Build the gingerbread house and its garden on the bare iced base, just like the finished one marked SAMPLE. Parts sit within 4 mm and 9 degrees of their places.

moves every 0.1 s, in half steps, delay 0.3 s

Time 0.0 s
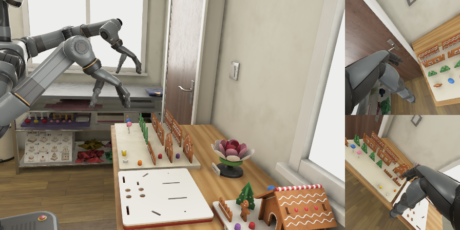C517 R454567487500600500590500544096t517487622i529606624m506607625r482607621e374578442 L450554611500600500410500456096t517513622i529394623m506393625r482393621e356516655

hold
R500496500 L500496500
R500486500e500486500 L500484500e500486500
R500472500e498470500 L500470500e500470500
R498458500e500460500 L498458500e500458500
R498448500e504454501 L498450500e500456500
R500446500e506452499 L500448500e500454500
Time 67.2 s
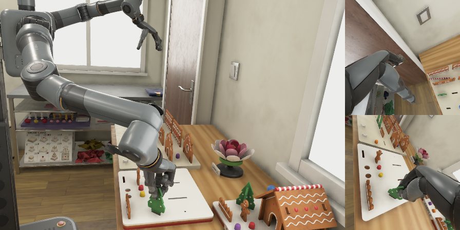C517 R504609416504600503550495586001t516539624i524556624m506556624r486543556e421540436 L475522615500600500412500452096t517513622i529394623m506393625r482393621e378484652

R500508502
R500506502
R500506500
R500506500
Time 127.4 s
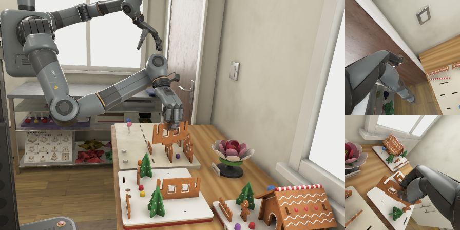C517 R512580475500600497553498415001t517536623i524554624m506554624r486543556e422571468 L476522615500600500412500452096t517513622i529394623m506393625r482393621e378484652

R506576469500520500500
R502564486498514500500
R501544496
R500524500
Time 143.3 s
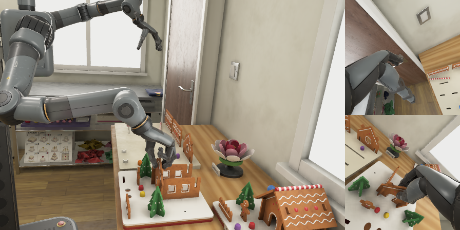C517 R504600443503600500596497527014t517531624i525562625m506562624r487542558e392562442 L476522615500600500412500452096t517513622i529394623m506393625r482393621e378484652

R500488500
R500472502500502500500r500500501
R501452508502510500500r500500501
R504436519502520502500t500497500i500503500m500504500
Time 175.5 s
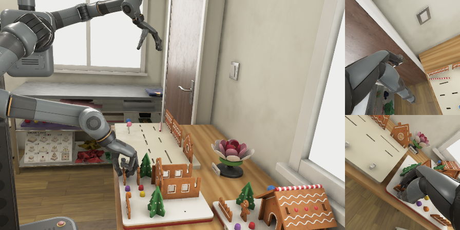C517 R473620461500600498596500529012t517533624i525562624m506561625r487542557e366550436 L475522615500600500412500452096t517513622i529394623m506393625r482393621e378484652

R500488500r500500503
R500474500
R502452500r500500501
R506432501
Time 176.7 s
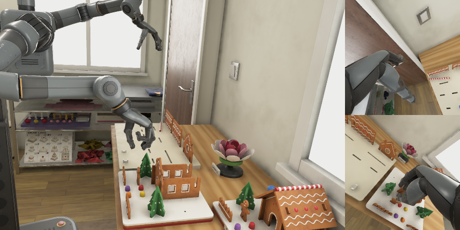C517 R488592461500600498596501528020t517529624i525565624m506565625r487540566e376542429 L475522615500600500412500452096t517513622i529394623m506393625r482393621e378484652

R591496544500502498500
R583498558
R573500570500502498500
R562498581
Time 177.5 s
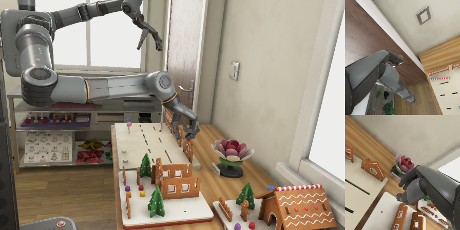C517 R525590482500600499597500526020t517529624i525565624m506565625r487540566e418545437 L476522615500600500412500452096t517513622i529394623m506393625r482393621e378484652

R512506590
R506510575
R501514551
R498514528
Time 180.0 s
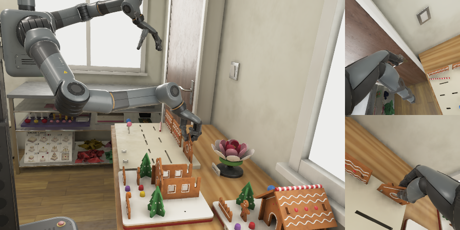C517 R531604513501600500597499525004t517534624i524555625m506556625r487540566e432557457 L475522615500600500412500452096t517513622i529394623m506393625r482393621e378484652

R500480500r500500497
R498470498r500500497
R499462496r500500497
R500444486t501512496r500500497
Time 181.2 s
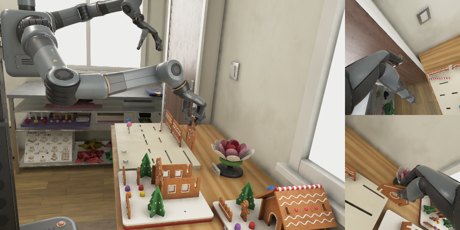C517 R532581495501600500596499527001t517538624i524556624m506555625r487541558e430545445 L476522615500600500412500452096t517513622i529394623m506393625r482393621e378484652

R501488401500498498500
R501494401
R503500406498498500500
R501508417498498500500
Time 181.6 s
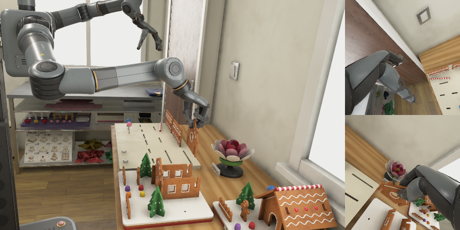C517 R531577474502600501596497529001t517538624i524556624m506555625r486542557e424540438 L476522615500600500412500452096t517513622i529394623m506393625r482393621e378484652

R501516434
R500522458
R500520482
R501512496
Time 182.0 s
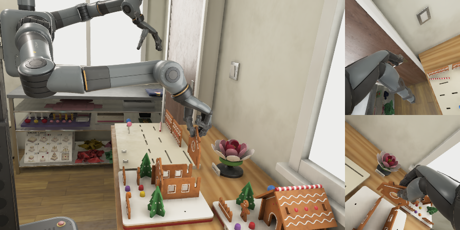C517 R531577454503600501595497530001t517538624i524556624m506555625r486543556e419538434 L476522615500600500412500452096t517513622i529394623m506393625r482393621e378484652

R500502500
R500500500500498500500
hold
hold
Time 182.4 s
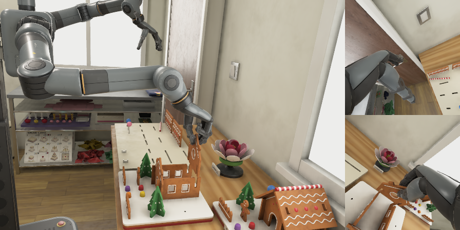C517 R532581450503600500595497530001t517538624i524556624m506555625r486543556e419539434 L476522615500600500412500452096t517513622i529394623m506393625r482393621e378484652

hold
R496500501498500498500
R494502501494498497500
R496504501
R498504500
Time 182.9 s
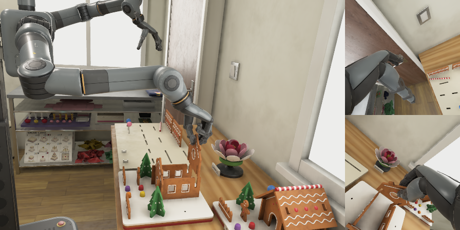C517 R532581450503600501595497531001t517538624i524556624m506555625r486543556e419539434 L476522615500600500412500452096t517513622i529394623m506393625r482393621e378484652

R500508500498500500500
R500508500
R500508500
R498508500
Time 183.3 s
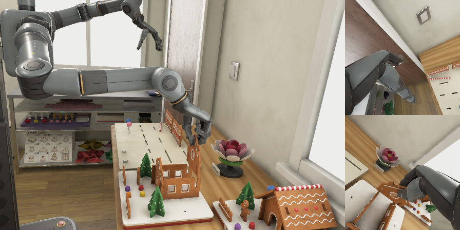C517 R531582450505600498595496532001t517538624i524556624m506555625r486543556e418539434 L475522615500600500412500452096t517513622i529394623m506393625r482393621e378484652

R498508500
R500510500
R500510500
R500510502
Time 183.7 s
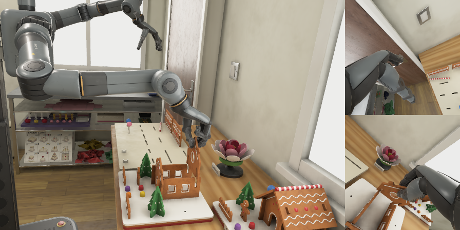C517 R531584450505600497595497532001t517538624i524556624m506555625r486543556e418540434 L476522615500600500412500452096t517513622i529394623m506393625r482393621e378484652

R500510500
R500510500
R498510500
R498510500
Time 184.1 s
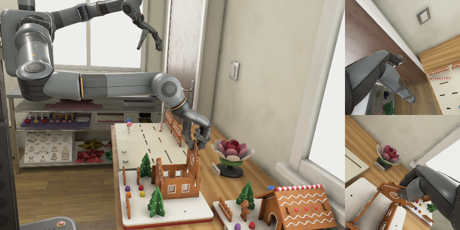C517 R531586450504600497595497532001t517538624i524556624m506555625r486543556e417541435 L476522615500600500412500452096t517513622i529394623m506393625r482393621e378484652

R500510500
R500510500
R500510500
R500510500
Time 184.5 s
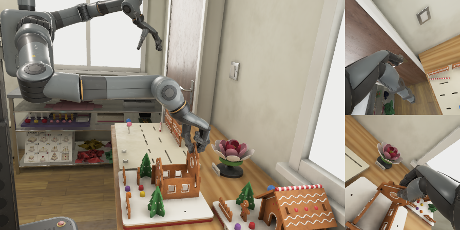C517 R531589450504600497595497532001t517538624i524556624m506555625r486543556e417542435 L476522615500600500412500452096t517513622i529394623m506393625r482393621e378484652

R500508502
R500510502
R500510500
R498510500
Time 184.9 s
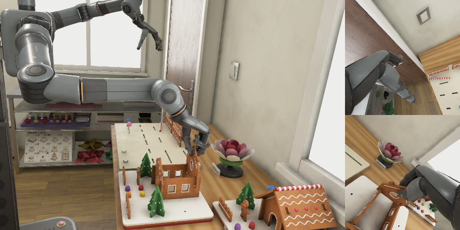C517 R531591450504600497595497532001t517538624i524556624m506555625r486543556e417543435 L476522615500600500412500452096t517513622i529394623m506393625r482393621e378484652

R498510500
R498510500
R500510500
R500510500t500511496i500494498m500493496
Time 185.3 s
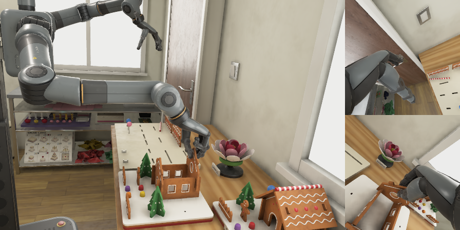C517 R531593450505600497595497532001t517538624i524556624m506555625r486543556e417543436 L476522615500600500412500452096t517513622i529394623m506393625r482393621e378484652

R500510500
R500510500
R500510500
R500510500
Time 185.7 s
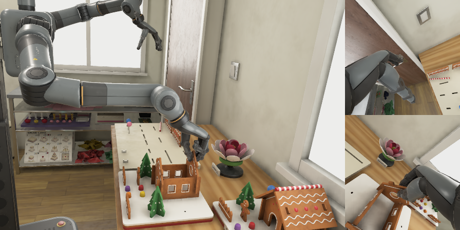C517 R531596450504600497595497532001t517538624i524556624m506555625r486543556e417544436 L476522615500600500412500452096t517513622i529394623m506393625r482393621e378484652

R498510500
R498510500
R500510500
R500510500
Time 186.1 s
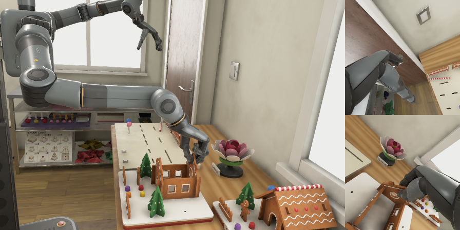C517 R531598450504600497595497532001t517537623i524556624m506554624r486543556e418545437 L476522615500600500412500452096t517513622i529394623m506393625r482393621e378484652

hold
hold
R500500502
hold
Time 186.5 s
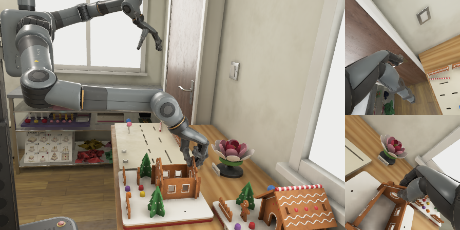C517 R531601450504600497595497532001t517537623i524556624m506554624r486543556e418546437 L476522615500600500412500452096t517513622i529394623m506393625r482393621e378484652

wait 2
Rt500506498i500497499m500496498
R500498500t501500500i500499500m500499500
R500496500t500499500i500501500m500501500
Rt500499500i500502500m500502500
Rt500498500i500503500m500503500
Rt500498500i500503500m500503500
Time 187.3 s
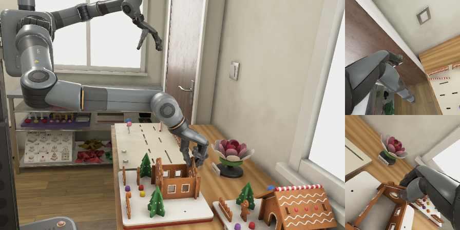C517 R531601450504600497595497532002t517536624i524556624m506555625r486543556e418546438 L476522615500600500412500452096t517513622i529394623m506393625r482393621e378484652

Rt500494500i501507500m500508500r500499504
Rr500499505
Rr500499505
Rt500498500m500502500r500499505
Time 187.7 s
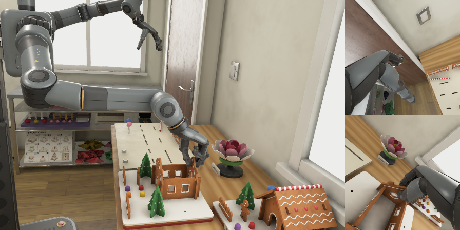C517 R531600450504600497595497532009t517534624i525560624m506558625r486543556e418546437 L476522615500600500412500452096t517513622i529394623m506393625r482393621e378484652

Rr500499505
R498498500r500499504
R498488500
R499474504r500500501
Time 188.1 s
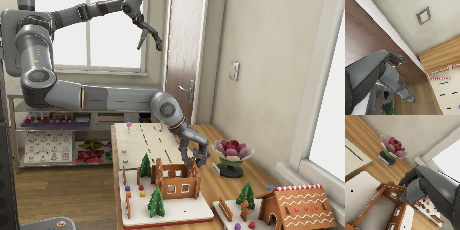C517 R531600450504600497595497532019t517529624i525565624m506565625r487541563e418546437 L476522615500600500412500452096t517513622i529394623m506393625r482393621e378484652

R498464516
R495460534
R491468563502502502500
R488480587
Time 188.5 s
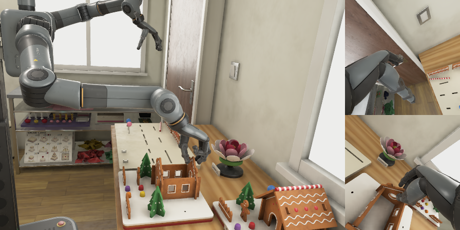C517 R531598451505600497595497532019t517529624i525565624m506565625r487540566e417545437 L476522615500600500412500452096t517513622i529394623m506393625r482393621e378484652

R489492599
R488500603500502500500
R488504605
R488504605502502502500
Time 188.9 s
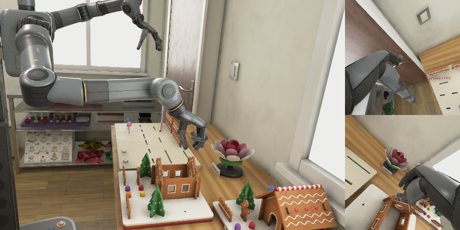C517 R529591466504600498595497531019t517529624i525565624m506565625r487540566e418545437 L475522615500600500412500452096t517513622i529394623m506393625r482393621e378484652

R488504603502502502500
R488504603502502500500
R486504603502502500500e527520538
R486504603502502502500e531518540
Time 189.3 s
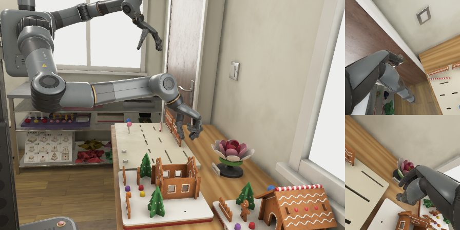C517 R527591486503600498596498530020t517529624i525565624m506565625r487540566e421550442 L476522615500600500412500452096t517513622i529394623m506393625r482393621e378484652

R488504603
R488504603500502500500
R488504603502504500500
R486504603
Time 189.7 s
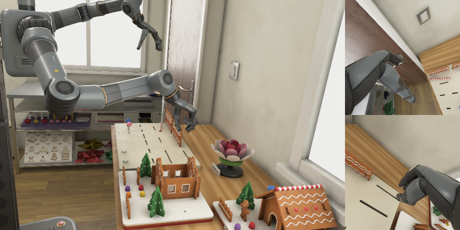C517 R524593512502600499596499528020t517529624i525565624m506565625r487540566e427555450 L475522615500600500412500452096t517513622i529394623m506393625r482393621e378484652

R486504603502502502500
R488508601
R490512591
R490514575500502500500
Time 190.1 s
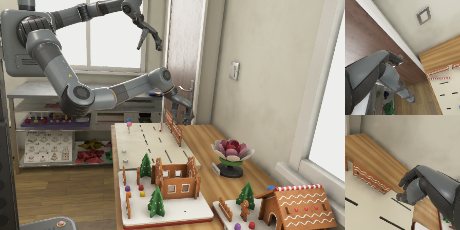C517 R522594535501600500597499526020t517529624i525565624m506565625r487540566e434560463 L476522615500600500412500452096t517513622i529394623m506393625r482393621e378484652

R493516550
R497516526
R499510510
hold
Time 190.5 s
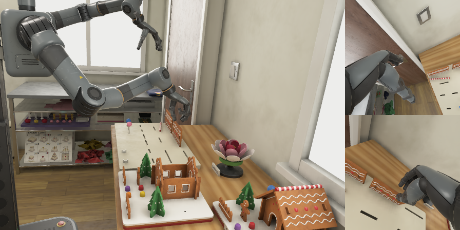C517 R520597554500600499597500524020t517529624i525565624m506565625r487540566e439563478 L476522616500600500412500452096t517513622i529394623m506393625r482393621e378484652

hold
hold
hold
R500510500
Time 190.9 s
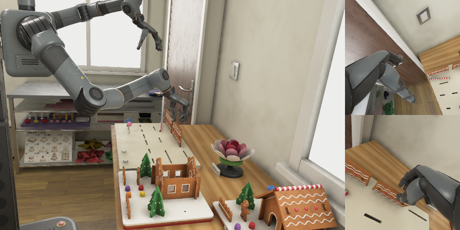C517 R520598556500600500597500524020t517529624i525565624m506565625r487540566e439564481 L476522615500600500412500452096t517513622i529394623m506393625r482393621e378484652

R500520498t500503500i500498500m500497500
R500532498t500506500i500496500m500495500
R500536500m500495500
R500532500t500505500i500496500m500495500
R500520500t500505500i500496500m500495500
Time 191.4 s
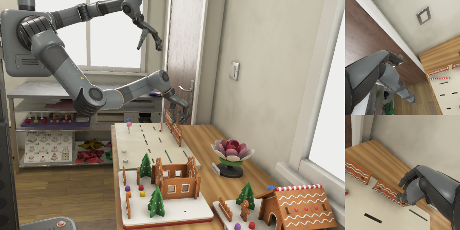C517 R520601555500600500597500524019t517529624i525565624m506564625r487540566e438564481 L475522615500600500412500452096t517513622i529394623m506393625r482393621e378484652

Rt500505500i500496500m500495500
Rt500505500i500496500m500494500
R500500500t500500499i500496500m500500499
Rt500500499i500495500
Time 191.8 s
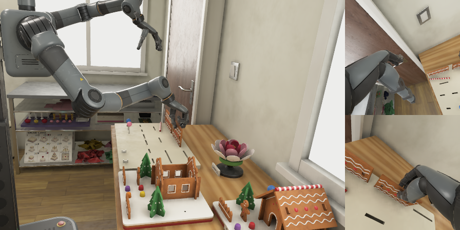C517 R520607555500600500597500524006t517536624i525560624m506558625r487540566e437565481 L476522616500600500412500452096t517513622i529394623m506393625r482393621e378484652

Rt500504499i500499500m500497499
Rt501510498i500499499m500494499
R498498500t502515496i500497498m500493498r500500497
R498490500t502517494i500494497m500492496
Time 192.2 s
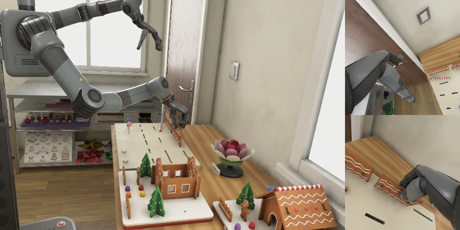C517 R520607555500600500597500524004t516536624i524556625m506556625r487540566e437565481 L475522615500600500412500452096t517513622i529394623m506393625r482393621e378484652

R500480500t502515495m500491496r500500497e507492493
R501470496500498500500r500500497
R500460488498494502500r500500497
R501454466493488505500r500500497
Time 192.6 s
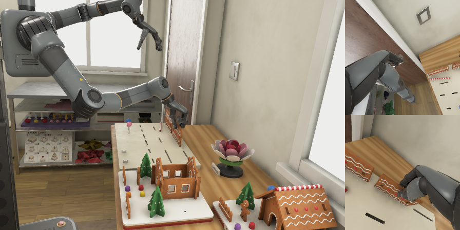C517 R520607555500600500597500524001t516538624i524556624m506556625r487540564e437565481 L476522615500600500412500452096t517513622i529394623m506393625r482393621e378484652

R502450444491480507500
R502458428489474509500r500501497
R501464419487470510500
R501470417485470510500
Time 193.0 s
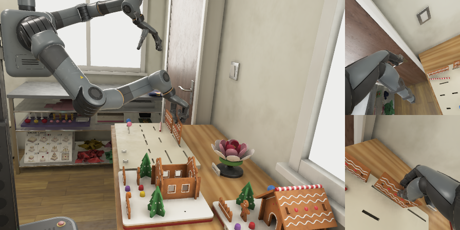C517 R520599552499600497596502529001t517538624i524556624m506555625r487540561e439562477 L476522616500600500412500452096t517513622i529394623m506393625r482393621e378484652

R501474417485470510500m500492496r500501498
R501476417485470510500
R499476417485470510500
R499476417487470510500
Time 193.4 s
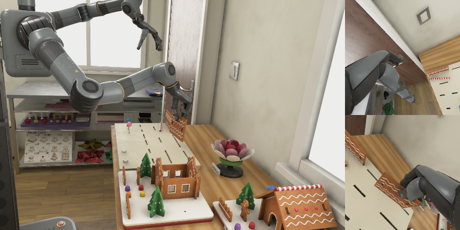C517 R520590535494599487587512548001t517538624i524557624m506555625r487541558e440555465 L476522615500600500412500452096t517513622i529394623m506393625r482393621e378484652

R501476417487470510500
R501476415485470510500
R501476415485470510500
R499478415484470512500
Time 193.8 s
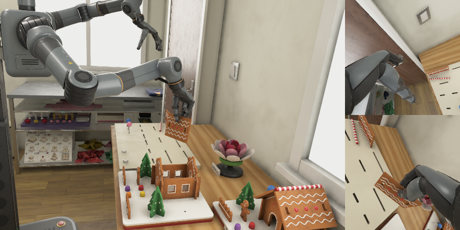C517 R520585516491596475572524565001t517538624i524557624m506555625r486542556e440546455 L476522616500600500412500452096t517513622i529394623m506393625r482393621e378484652

R499478417485470510500
R501476417485470510500
R499476417485468510500
R499476415485468510500t501514495m500491495r500501500
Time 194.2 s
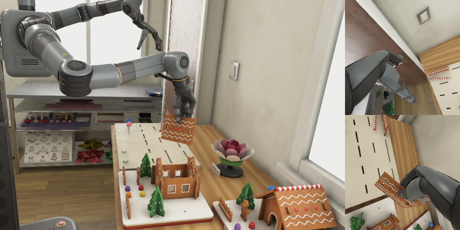C517 R519580499491593464556535575001t517538624i524557624m506555625r486542556e439538448 L476522615500600500412500452096t517513622i529394623m506393625r482393621e378484652

R499478415485470510500
R499476417485470510500
R497478417485470510500
R497486415485470510500
